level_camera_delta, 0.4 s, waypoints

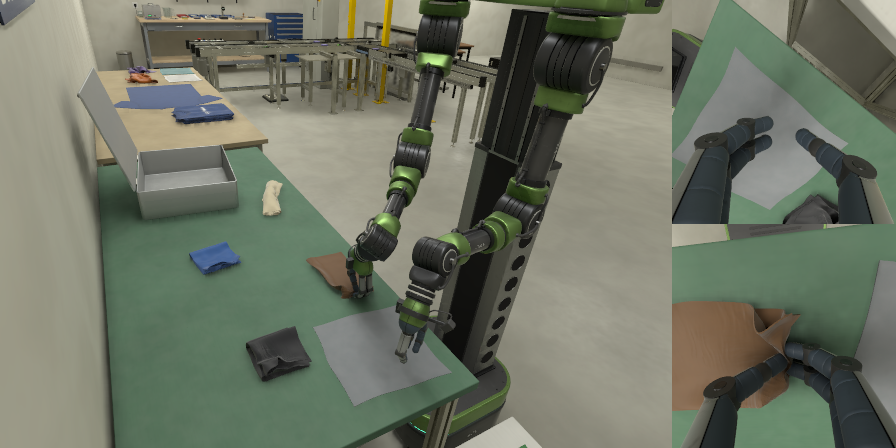R 99 802 962, -2 100 3, 47 3 -88, 0, tips 0 -5 140, 12 8 144, -12 8 144. L 196 725 666, 0 100 0, -54 0 -84, 24, tips 0 21 145, 12 -20 146, -12 -20 147. Base. Camera 817, 2 51 86, 100 -4 0

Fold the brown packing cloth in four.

R499502504500500500500t500509496i500490496m500490496 L500500500500500500499t500499500i500500500m500500500
